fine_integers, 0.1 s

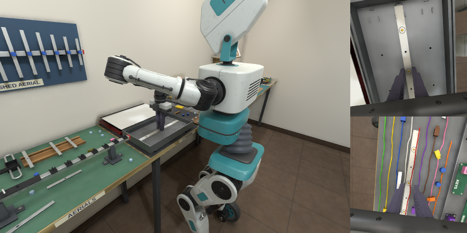R 334 -632 856, 0 0 -100, 100 -1 0, 26. L 355 145 835, 1 0 -100, -100 1 -1, 19. Base. Camera -232 754 1306, 56 -71 -42, -78 -63 3
33393,-63216,85631,-22314,-22084,-16,2588,35545,14517,83488,-22094,22279,-66,1857,0,0,0

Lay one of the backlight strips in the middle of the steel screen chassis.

33432,-63184,85642,-22311,-22079,-12,2588,35333,14534,83189,-22121,22302,-2,37,4,0,3
